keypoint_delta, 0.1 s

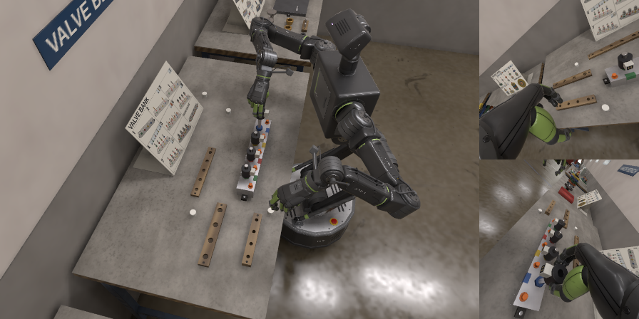R 84 1050 1062, 0 100 -2, -37 -1 -93, 32, tips 15 22 124, 24 70 125, 6 69 125, -10 43 56, -22 42 51. L 150 995 571, 0 100 -1, 99 0 12, 55, tips 15 -12 125, 23 -81 126, 7 -82 125, -10 -40 66, -21 -40 59. Base. Camera 1212, 0 80 61, 100 1 0

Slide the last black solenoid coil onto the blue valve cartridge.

R501502501494499486505500514t502521494i499488497m500490496r500500500l500500500 L500500500505500501496500500t500500500i500500500m500500500r500500500l500500500 B500500500
